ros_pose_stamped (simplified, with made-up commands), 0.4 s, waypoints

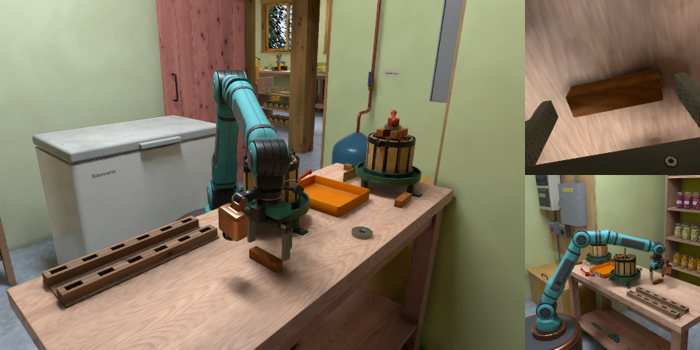R 862 243 47, 0 0 -100, 68 73 0, 110. Base. Camera 1661 273 500, -95 -5 -32, -6 100 0
pose: {position: {x: 0.8616, y: 0.2427, z: 0.0471}, orientation: {x: 0.368, y: 0.930, z: 0.000, w: 0.001}}
gripper: {position: 0.1099}
base: {forward: 0.0000, left: 0.0000, turn_left: 0.000}

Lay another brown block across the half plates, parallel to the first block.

pose: {position: {x: 0.8627, y: 0.2427, z: 0.0298}, orientation: {x: 0.371, y: 0.929, z: 0.000, w: -0.002}}
